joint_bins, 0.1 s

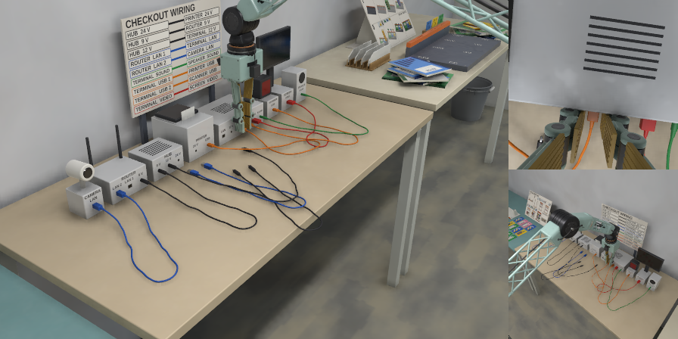R joints 2 64 64 0 53 -3, 1031 -31 850, 0 0 -100, 2 -100 0, 24. Torso joints 162. Base. Camera -14 1279 1567, 54 -70 -47, -80 -60 -1

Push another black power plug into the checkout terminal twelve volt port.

127 124 132 128 128 129 78 128 128 128 128
